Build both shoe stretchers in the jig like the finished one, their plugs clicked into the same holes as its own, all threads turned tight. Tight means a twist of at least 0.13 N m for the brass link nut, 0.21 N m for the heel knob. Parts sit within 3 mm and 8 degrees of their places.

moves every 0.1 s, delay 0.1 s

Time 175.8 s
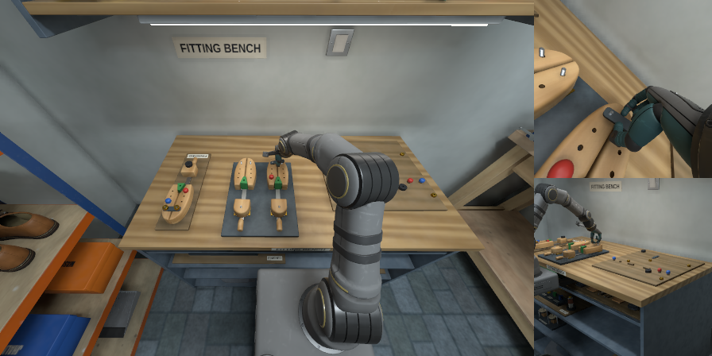C549 R510640393490599498497502600007t514525591i515551592m505537553e538559300 E500549

R501501500501500506500
R502504500502500517500
R503506500502501521500
R503506500502501515500
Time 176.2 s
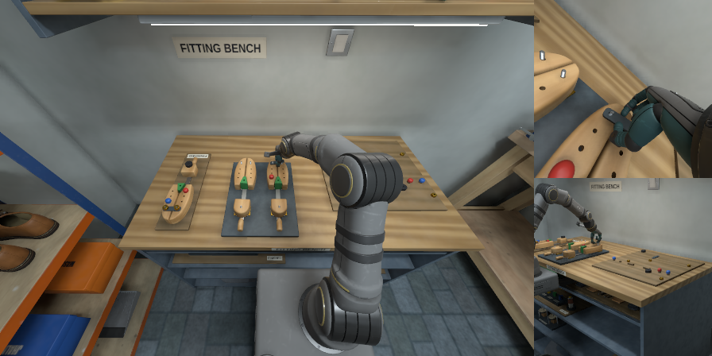C549 R510641393482598499497501600007t514525591i515551591m505537553e541560300 E500549

R501504500
hold
hold
R500500500
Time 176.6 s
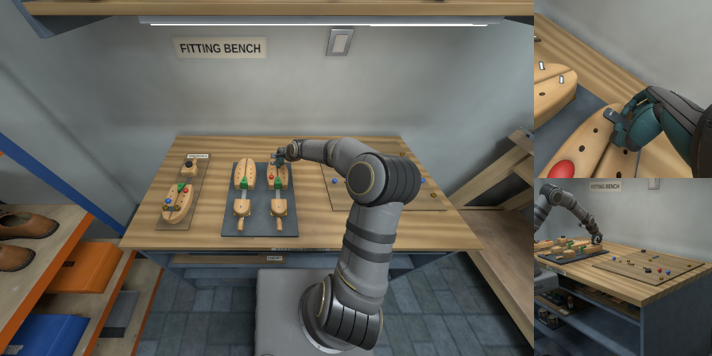C549 R510642393470595501498498600007t514525591i515551592m505537553e547561301 E500549

hold
hold
hold
hold
hold
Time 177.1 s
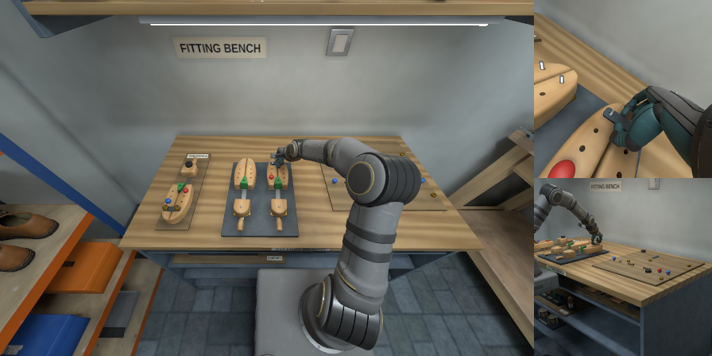C549 R510642393470595501498499600007t514525591i515551592m505537553e547561301 E500549

Rt499504498i501496498
R501499500t500501500i500499500
Rt500499500i500501500
Rt500498500i500502500
Rt500497500i500503500
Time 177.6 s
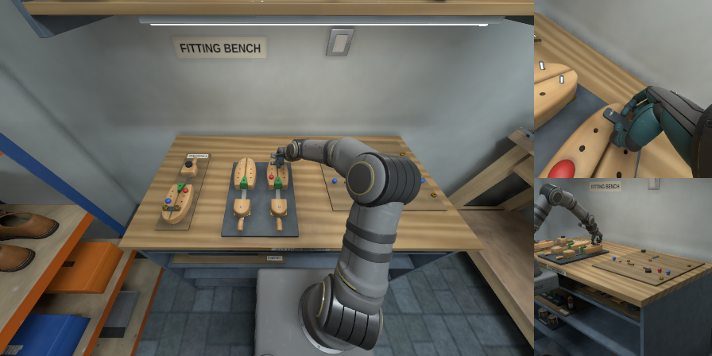C549 R510642393470595501498499600007t514524591i515551592m505537553e547561301 E500549

Rt500493501i499508500m500499504
Rt500495500m500500505
Rm500500505
Rm500500505
